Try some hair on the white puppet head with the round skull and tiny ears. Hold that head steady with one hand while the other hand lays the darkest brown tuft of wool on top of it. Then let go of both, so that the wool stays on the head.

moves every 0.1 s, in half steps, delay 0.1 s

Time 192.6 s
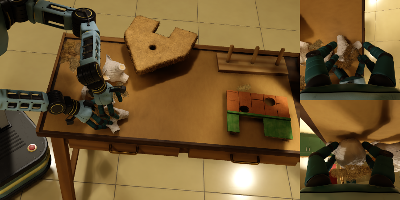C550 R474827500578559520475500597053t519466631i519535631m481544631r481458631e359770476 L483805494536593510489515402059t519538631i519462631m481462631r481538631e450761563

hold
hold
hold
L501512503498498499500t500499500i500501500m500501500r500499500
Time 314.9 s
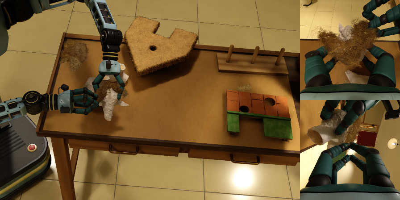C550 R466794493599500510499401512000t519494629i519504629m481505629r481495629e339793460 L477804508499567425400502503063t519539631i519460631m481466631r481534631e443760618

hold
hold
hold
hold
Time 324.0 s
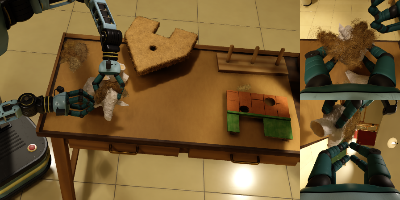C550 R463794490599500510499401511001t519489630i519507628m481508629r481492629e336794457 L477804508499566425400502503063t519539631i519460631m481466631r481534631e443761618

Rt500522487i500471479m500470478r500530478
Ri500473480m500472479r500528479
Rt500512493i500482488m500480487r500519487
Rt500506497i500491495m500489494r500510494
Rt500499500i500501500m500499499r500501499
Rt500496502i500506503m500504502r500496502
Ri500505502m500504502
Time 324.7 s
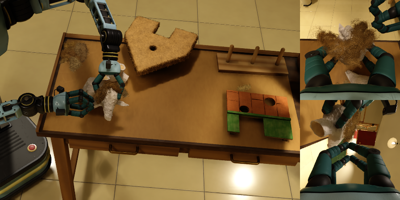C550 R463794490599500510499401511000t519492628i519503627m481506627r481494627e336794457 L477804508499566425400502503063t519539631i519460631m481466631r481534631e443761618

Rt500499501i500502501m500501501r500499501
Rt500511495i500485491m500484491r500516491
Rt500521488i500471480m500471480r500529480
Rt500522486i500470477m500470476r500530476
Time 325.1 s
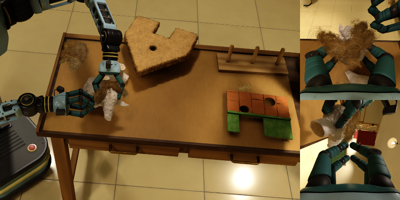C550 R463794490599500510499401511000t519491629i519505627m481506628r481493628e336794457 L477804508499566425400502503063t519539631i519460631m481466631r481534631e443761618

Rt500514492i500480486m500478485r500522485
Rt500507496i500489493m500487492r500513492
Rt500501500i500498499m500496498r500504498
Rt500496502i500506503m500504502r500495502
Rt500496502m500504502
hold
Rt500508496i500489494m500489494r500511494
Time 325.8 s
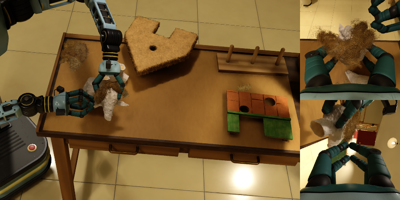C550 R463794490599500510499401511001t519489629i519506628m481508628r481492628e336794457 L477804508499566425400502503063t519539631i519460631m481466631r481534631e443761618

Rt500519490i500474483m500474483r500526484
Rt500523486i500468476m500468476r500532477
Rt500516491i500477485m500476484r500524485
Rt500509496i500486492m500484491r500515492
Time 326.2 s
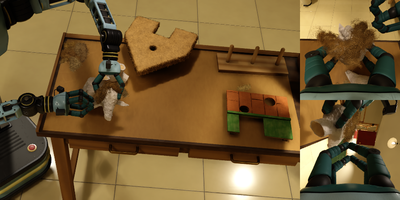C550 R463794490599500510499401511000t519492628i519503626m481505627r481495627e336794457 L477804508499566425400502503063t519539631i519460631m481466631r481534631e443761618

Rt500503499i500495498m500494497r500506498
Rt500496502i500505502m500503502r500496502
Ri500505502m500504502
hold
Rt500508497i500490495m500488494r500511494
Rt500518490i500475484m500474483r500526484
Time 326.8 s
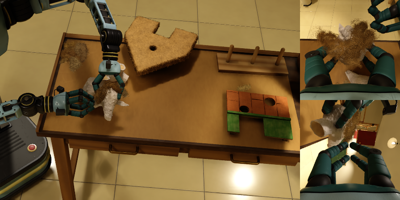C550 R463794490599500510499401511002t519489630i519507628m481509629r481492629e336794457 L477804508499566425400502503063t519539631i519460631m481466631r481534631e443761618

Rt500523486i500469477m500468476r500531477
Rt500516491i500477485m500476484r500524484
Rt500509495i500486491m500485490r500515491
Rt500503499i500495498m500494497r500506497
Rt500496502i500504502m500503502r500496502
Ri500505502m500504502r500495502
Rm500503501
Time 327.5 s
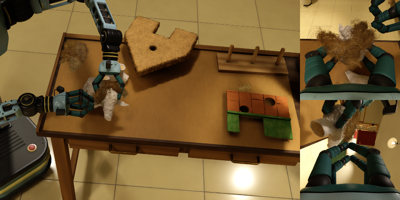C550 R463794490599500510499401511000t519491629i519504627m481507628r481494628e336794457 L477804508499566425400502503063t519539631i519460631m481466631r481534631e443761618

Rt500507497i500491496m500490495r500510495
Rt500518491i500476485m500475484r500525485
Rt500523486i500468476m500467476r500533476
Rt500517490i500476483m500475483r500525483
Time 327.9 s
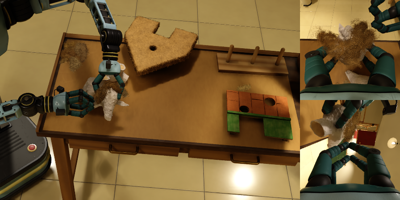C550 R463794490599500510499401511000t519493629i519503627m481505628r481495627e336794457 L477804508499566425400502503063t519539631i519460631m481466631r481534631e443761618

Rt500510494i500485490m500483490r500516490
Rt500504498i500494496m500492496r500507496
Rt500497501i500504501m500502501r500498501
Rt500496502i500505502m500504502r500496502
Rm500503501
Rt500502500i500498500m500499499r500501499
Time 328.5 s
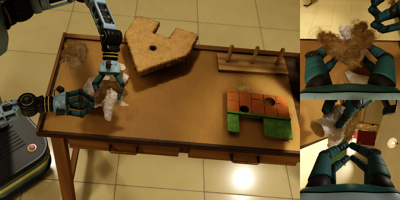C550 R463794490599500510499401511001t519489630i519506628m481508629r481492629e336794457 L477804508499566425400502503063t519539631i519460631m481466631r481534631e443761618

Rt500513494i500482491m500482490r500518490
Rt500523487i500470479m500470479r500530479
Rt500521487i500472479m500471479r500529479
Rt500514492i500481487m500480487r500520487
Rt500507496i500489493m500489493r500512493
Rt500501500i500499499m500498499r500502499
Rt500496502i500505502m500504502r500496502
Rr500496502
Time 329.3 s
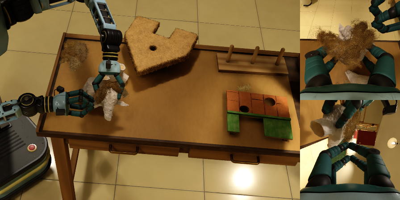C550 R463794490599500510499401511000t519492629i519503627m481506628r481494627e336794457 L477804508499566425400502503063t519539631i519460631m481466631r481534631e443761618

Rr500497501
Rt500507497i500490496m500490495r500510495
Rt500518490i500476485m500475484r500525484
Rt500524485i500468476m500468476r500532476
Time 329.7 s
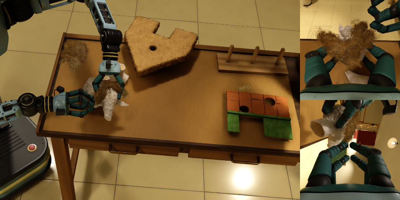C550 R463794490599500510499401511000t519490630i519506628m481507629r481492628e336794457 L477804508499566425400502503063t519539631i519460631m481466631r481534631e443761618

Rt500517490i500476483m500476483r500524483
Rt500510494i500485490m500484490r500516490
Rt500504498i500494496m500493496r500507496
Rt500497501i500503501m500503501r500497501
Rt500497502i500505502m500504502r500496502
Rr500496502
Rt500503499i500497499m500496499r500504499
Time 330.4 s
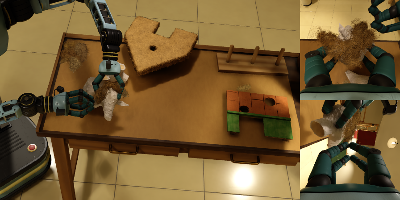C550 R463794490599500510499401511000t519490630i519506628m481508629r481492628e336794457 L477804508499566425400502503063t519539631i519460631m481466631r481534631e443761618

Rt500514493i500481490m500480489r500520489
Rt500523486i500469478m500468477r500532477
Ri500471478m500470477r500530477
Rt500516491i500478484m500476483r500523484
Rt500509495i500486491m500485490r500515491
Rt500503499i500495497m500494497r500506497
Rt500496502i500505502m500504502r500496502
Rt500496502i500505502r500495502
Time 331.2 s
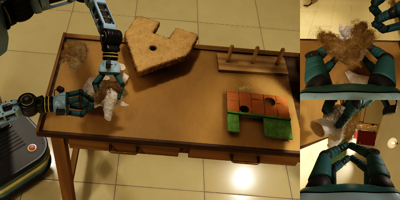C550 R463794490599500510499401511000t519492628i519503627m481506628r481495627e336794457 L477804508499566425400502503063t519539631i519460631m481466631r481534631e443761618

Rm500503501
Rt500504498i500495498m500494497r500506497
Rt500515492i500479488m500479487r500521487
Rt500524486i500468476m500468476r500533476
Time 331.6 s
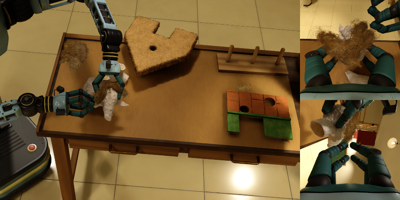C550 R463794490599500510499401511001t519490630i519507628m481508629r481492629e336794457 L477804508499566425400502503063t519539631i519460631m481466631r481534631e443761618

Rt500518490i500475482m500474482r500526482
Rt500511495i500484490m500483490r500517490
Rt500504498i500493496m500491496r500508496
Rt500498501i500502501m500501501r500499501
Rt500496502i500505502m500503502r500496502
Rm500503501
Rt500499500i500501500m500501500r500499500
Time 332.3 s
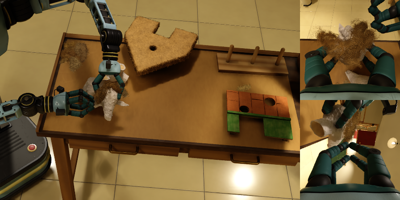C550 R463794490599500510499401511000t519490629i519505628m481507629r481493628e336794457 L477804508499566425400502503063t519539631i519460631m481466631r481534631e443761618

Rt500511494i500484491m500484491r500516491
Rt500521488i500471480m500471480r500529480
Rt500521487i500471478m500470477r500530477
Rt500514493i500480487m500479486r500521486
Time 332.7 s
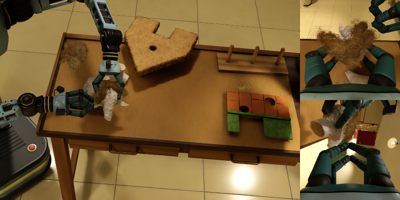C550 R463794490599500510499401511000t519492628i519503627m481505627r481495627e336794457 L477804508499566425400502503063t519539631i519460631m481466631r481534631e443761618

Rt500507497i500489494m500487493r500513493
Rt500501500i500498499m500497498r500503498
Rt500496502i500506503m500504502r500496502
Ri500505502
hold
Rt500506497i500492496m500491496r500509496
Rt500517491i500477485m500477485r500523485
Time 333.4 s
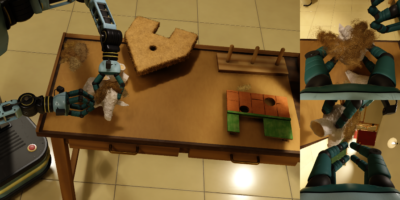C550 R463794490599500510499401511002t519489630i519507629m481508629r481492629e336794457 L477804508499566425400502503063t519539631i519460631m481466631r481534631e443761618

Rt500524486i500468476m500468476r500532476
Rt500517490i500476483m500475482r500525482
Rt500511495i500484491m500483490r500517490
Rt500504499i500493497m500492496r500507496
Rt500498502i500502502m500502501r500498501
Rt500496502i500505502m500504502r500496502
Rt500497501
Rt500500499i500500499m500499499r500501499
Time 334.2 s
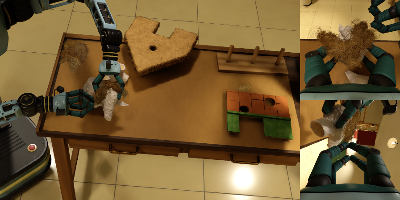C550 R463794490599500510499401511000t519490630i519505628m481507628r481493628e336794457 L477804508499566425400502503063t519539631i519460631m481466631r481534631e443761618

Rt500512494i500483490m500483490r500517490
R494496500t500517491i500476485m500476485r500524485
R480490490t500503498i500492495m500491495r500508495e489490485 L498498499499498502500
R465486479t500478503i500522504m500520504r500479504e474484471 L499498502499496504500
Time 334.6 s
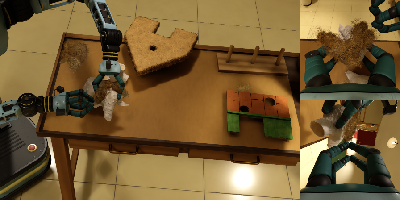C550 R462794490599500510499401511000t519493628i519503627m481505627r481495627e336794457 L477804508499566425400502503063t519539631i519460631m481466631r481534631e443761618

R454482470t500466504i500542505m500541504r500459504 L501498503500492504500
R451480467t500465503i500542505m500541504r500459504 L503498503499488504500
R449478466t500479500i500528501m500528501r500472501 L505496504499482504500
R450478468i500512499m500512499r500489499 L507498505499478504500
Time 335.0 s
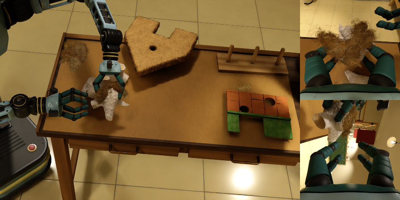C550 R456791486600500510499401511054t519463632i519534632m481535632r481465632e330791452 L478804509501566425400500499063t519539631i519460631m481466631r481534631e443761619

R454480470t500498499m500503499 L510496508499472502500
R460482475t500501500i500500499r500501500 L512498509499468502500
R473488481t500501500i500499500m500499500 L515498510499464502500
Rt500501500m500499500 L515498510499462502500
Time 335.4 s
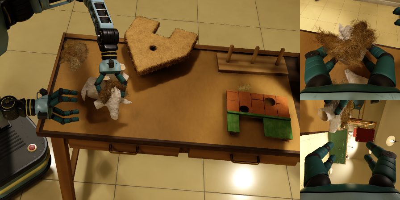C550 R449788481600501510499401511074t519455631i519545631m481546631r481454631e322788446 L479804510509566425401498486063t519539631i519460631m481466631r481534631e442761621

Rm500498500r500501500 L517498511499460502500
Rt500501500r500501500 L519498511497458501500
Ri500499500 L521498512497458501500
Rr500501500 L521498512498458499500
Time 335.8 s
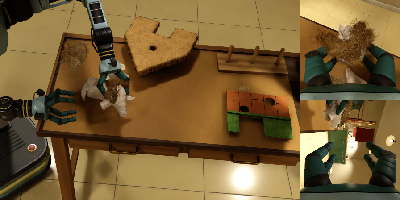C550 R447787479599500510499401511072t519456631i519544631m481545631r481455631e321788445 L484804512527566430408496461063t519539631i519460631m481466631r481534631e441762622

Rt500501500m500499500r500502500 L521498512500458500500
L520500514500456500500
Rm500499500r500501500 L520500514500456500500
L518500515498458499500
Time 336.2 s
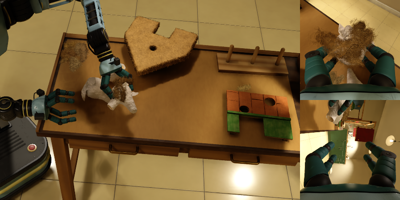C550 R447787479599500510499401511071t519457631i519544631m481544631r481457631e321788445 L488804514543566439421496439063t519539631i519460631m481466631r481534631e442762621

L520500516498458499500e510486480
L520502516498460499500e511486476
L520504516500460500500e514482473
L518508515500460500500
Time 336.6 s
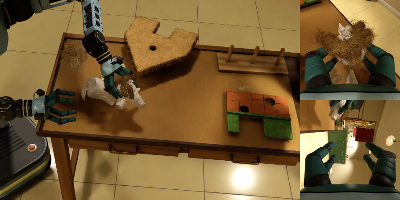C550 R447787479599500510499401511071t519457631i519544631m481544631r481457631e321788445 L493804517557565450438495422063t519539631i519460631m481466631r481534631e443760619

L515508516500460500500
L515512516501460498500
L513512516501460498500
L513516516503460499500
